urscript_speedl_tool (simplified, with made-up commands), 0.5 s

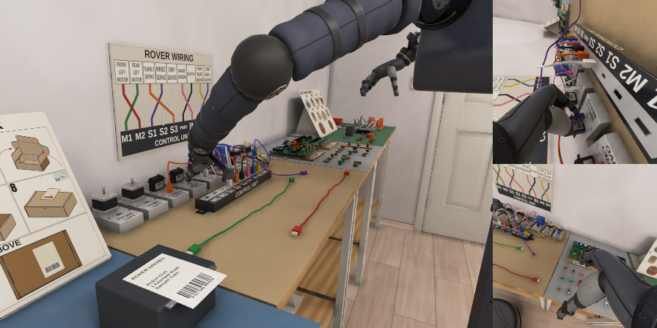R 492 45 1247, -19 94 -28, -84 0 55, 96, tips 15 -12 123, 21 106 124, 4 106 125, -13 107 122, -28 104 102. L -156 279 923, -59 71 38, -45 9 -89, 1, tips 15 -35 125, 16 -57 126, 6 -45 63, -10 -43 56, -22 -41 51. Base. Camera 335, 0 25 97, 100 -2 0

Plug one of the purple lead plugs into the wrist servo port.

right: speedl(in_tool([0.000, 0.000, 0.000, 0.00, 0.00, 0.00]), a=5)
right: rq_move(0)
right: set_thumb([0.000, 0.000, 0.000])
right: set_index([0.000, 0.000, 0.000])
right: set_middle([0.000, 0.000, 0.000])
right: set_ring([0.000, 0.000, 0.000])
right: set_little([0.000, 0.000, 0.000])
left: speedl(in_tool([0.003, 0.002, 0.004, 0.01, 0.00, -0.01]), a=5)
left: rq_move(255)
left: set_thumb([-0.003, 0.000, 0.000])
left: set_index([0.000, 0.000, 0.000])
left: set_middle([0.000, 0.000, 0.000])
left: set_ring([0.000, 0.000, 0.000])
left: set_little([0.000, 0.000, 0.000])
set_base([0.000, 0.000, 0.000])
